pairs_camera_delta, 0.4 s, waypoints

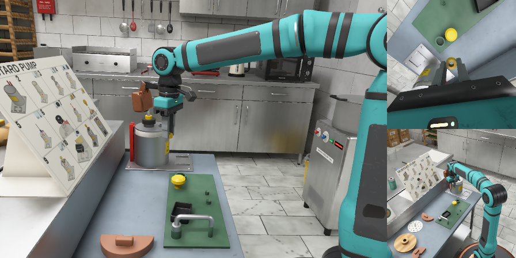R -81 13 867, -5 95 30, -39 26 -88, 25. Camera 469, 5 -95 -31

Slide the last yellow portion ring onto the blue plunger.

position x=-65 y=-113 z=+105 rotation rx=+1.2 ry=-19.5 rz=-6.2 grip=-5
